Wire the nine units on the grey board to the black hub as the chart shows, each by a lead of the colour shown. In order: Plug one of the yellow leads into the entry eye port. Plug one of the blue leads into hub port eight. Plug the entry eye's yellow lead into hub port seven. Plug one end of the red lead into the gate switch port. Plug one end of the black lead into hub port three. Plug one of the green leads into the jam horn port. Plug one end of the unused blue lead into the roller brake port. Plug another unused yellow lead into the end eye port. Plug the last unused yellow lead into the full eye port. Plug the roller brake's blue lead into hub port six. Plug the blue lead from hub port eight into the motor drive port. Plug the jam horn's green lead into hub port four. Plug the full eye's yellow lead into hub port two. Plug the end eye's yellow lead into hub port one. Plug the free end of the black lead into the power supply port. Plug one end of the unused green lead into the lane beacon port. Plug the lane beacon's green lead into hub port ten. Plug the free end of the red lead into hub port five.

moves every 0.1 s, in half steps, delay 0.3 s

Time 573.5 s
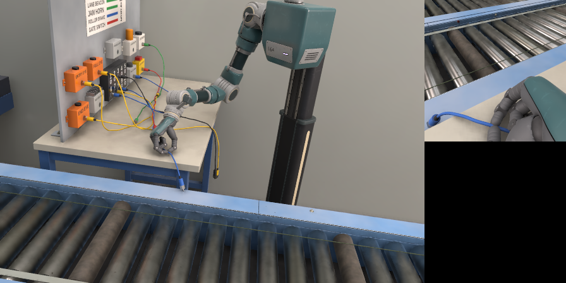C525 R475656547531583454416500445000t518537607i519552608m507544563r490541557l478540552e528626650

R503480500m500500502l501499502
R503486500m500500502r500500501
R501492498
hold
hold
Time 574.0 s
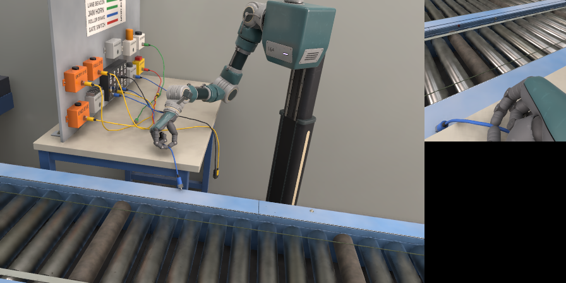C525 R475651547530583454416500445000t518537607i520552608m507544567r490542559l479540554e527625650

hold
R504496501
R503472502
R502446504
R501430506
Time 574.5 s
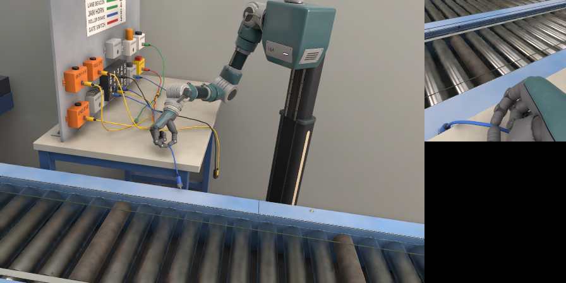C525 R475650547531583454417500445000t518537607i520552608m507544568r490542560l479540555e527625650

R501430508
R500430513
R501432516
R500434523
R500438530
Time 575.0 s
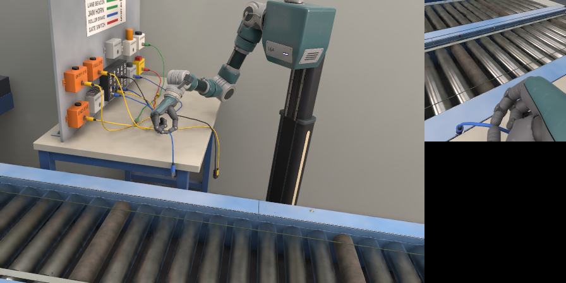C525 R475634549530583454416500445000t518537607i520552608m507544568r490542560l479540555e523624651

R499454544
R495474556
R494498564
R495514562
R498532556
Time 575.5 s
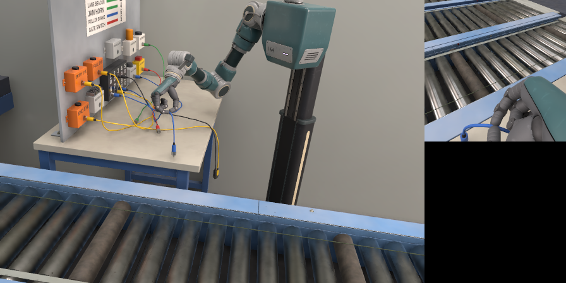C525 R473621559530583454416500445000t518537607i520552608m507544568r490542560l479540555e519622656

R495544549
R495556539
R497560530
R501564526
R499564524
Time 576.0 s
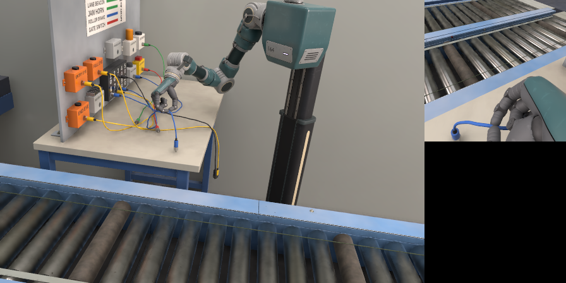C525 R471630573531583454417500445000t518537607i520552608m507544568r490542560l479540555e525620670

R498564526i500496498
R498564526t500504498m500500499l500500499
R499562527t500505498i500495497r500500499
R499558527i501495497m500501498r500500498l500501498
R501536518t500506497m500500497r500501497
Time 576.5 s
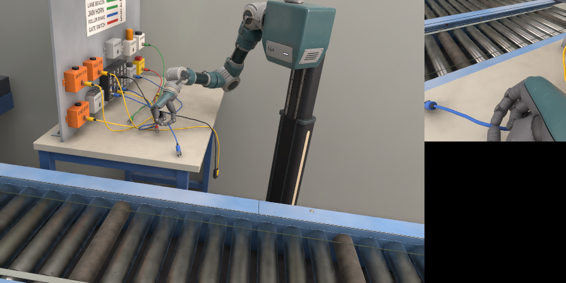C525 R470647579531583454417500445000t518537607i519552608m507544568r490542560l479540555e532620676

Rt500504498i501496497m500501498
Rt500505498i501495497r500500499
hold
Rt500506497m500500499r500500499l500500499
Rl500501499
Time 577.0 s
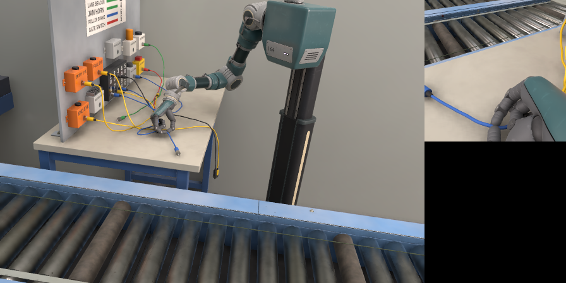C525 R470654583530584454417499445000t518537607i519552608m507545565r490542557l479541552e534619678

Rm500500498r499501499
R504500498500498497500
R506484495500494497500
R507466490498490499500
R505454486498488499500t500505498
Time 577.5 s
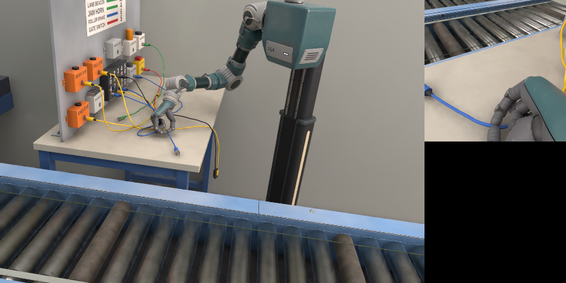C525 R470654583530584454417500444000t518537607i520552608m507545563r490543556l479542551e533619678

R507454485500488500500t500503499i500496498m500500502r500500501l500499501
R508456483500488500500m500499503r500499502l500499502
R511462478500488500500m500499504r500499503l501499503
R513474473498486499500l501499502
R514492468498486499500
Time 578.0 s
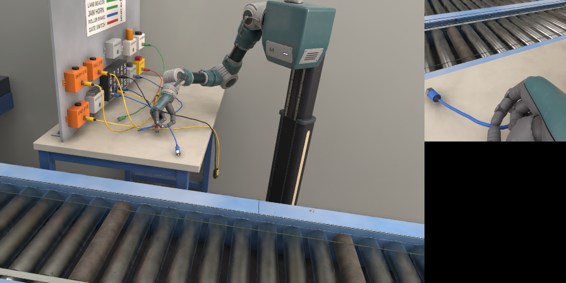C525 R471645580535583458423500436000t518537607i519552609m507544564r490542557l478541552e527617678

R511514473500488500500m500500501r500500501
R510532480500490500500l500500501
R506540489500494500500
R504542495
R503544500
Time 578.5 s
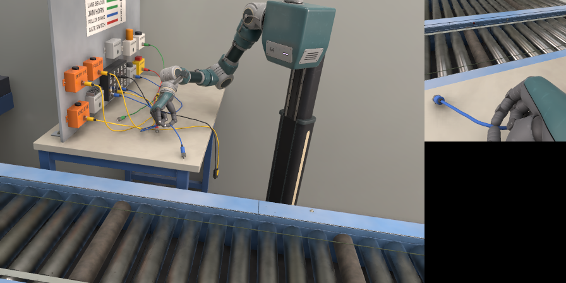C525 R474645574540583462430500428000t518537607i519552609m507544567r490542560l478540554e523618674

R502540501
R502524501
hold
R503500500
hold
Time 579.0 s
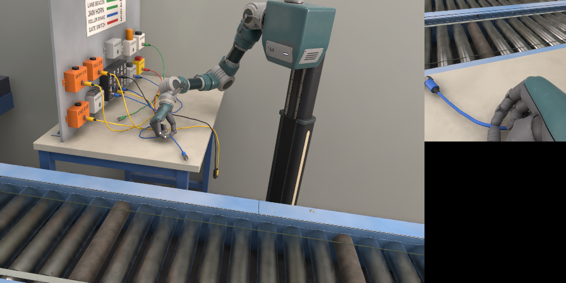C525 R474655574541583462431500428000t518537607i519552609m507544567r490542560l478540555e524619672

hold
hold
hold
R496496512
R492496524
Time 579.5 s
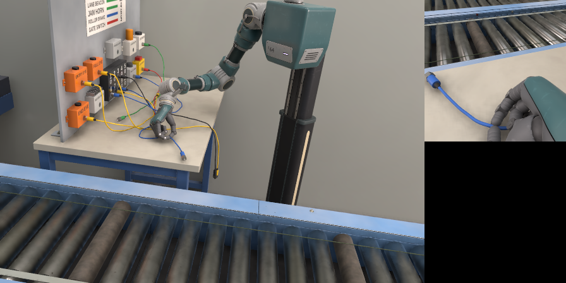C525 R474655574540583462431500428000t518537607i519552609m507544567r490542560l478540555e524619672

R490502533
R493510530
R495508519
hold
hold
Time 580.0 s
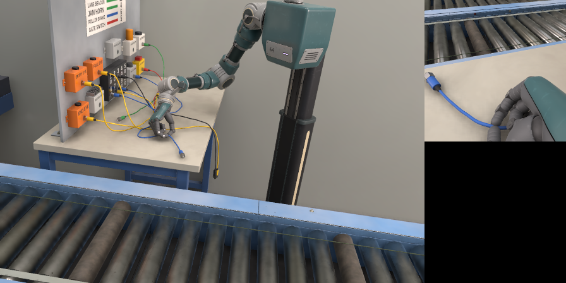C525 R471655579540583462431500428000t518537607i519552609m507544567r490542560l478540555e524617676

hold
hold
hold
Ri501497498m500500501
Rt500499499i500502499m499500502r500499501l501500501
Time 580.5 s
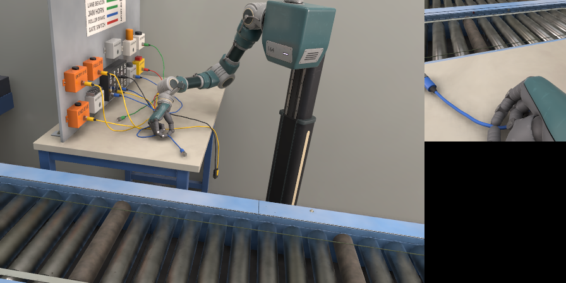C525 R471656580540583462431500428000t518537607i519552609m507544567r490542560l478540555e524617677

Rt499492501i498512500m499501504r500498503l501499503
Rt499486500i498518499m500501504r500499505
Rt499487501i498516499m500501503l500499503
Rm500500502r500500502l500500502
Rt500497499m500499503r500500501l500500502
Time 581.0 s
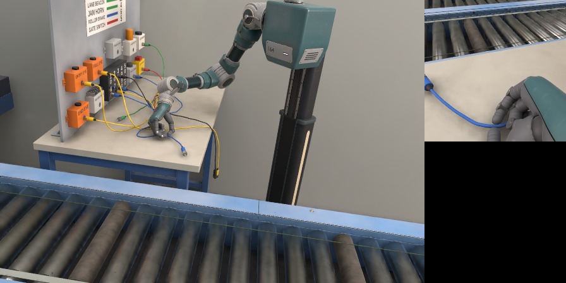C525 R471656580540583462431500428008t517530607i518562608m506544571r490540563l479539557e524617677

Rm500499502r500500501l500500502
Rt500500499
hold
hold
R503494500
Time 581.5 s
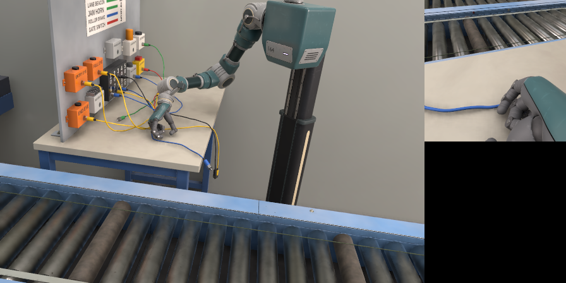C525 R471656580540583462431500428020t517522606i517571607m506544574r490540566l479539560e524617677

R505490494
R519486469503512502500
R536486442505526504500l500500499e542530462
R547488428506534505500e562542442
R548494424506536505500
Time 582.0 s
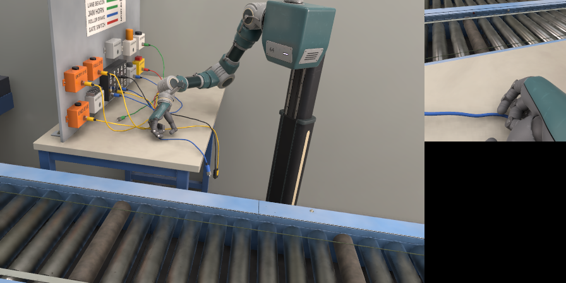C525 R472654578539584462429501430020t517523606i517571607m506544574r490540566l479539560e525618676

R545496424508536506500
R544498426508534506500e563528420
R543498427508534506500e546518430
R539500432506532505500e530512440
R526510457504522505500e506504472
